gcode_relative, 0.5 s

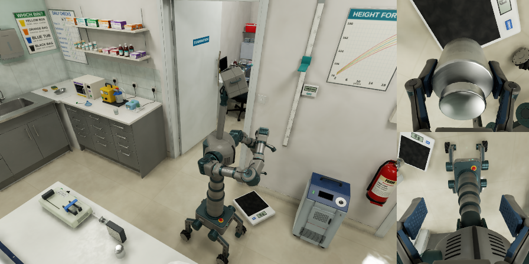R 312 35 1177, 0 0 -100, 0 -100 0, 96. L 176 566 419, 0 0 -100, 58 -82 0, 67. Base. Camera 669 -1205 2186, -49 69 -54, 82 58 0

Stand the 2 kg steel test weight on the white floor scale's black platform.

T2 G91 G1 X-7.4 Y9.8 Z-16.7 A-0.2 B0.3 C0.6 S57.1
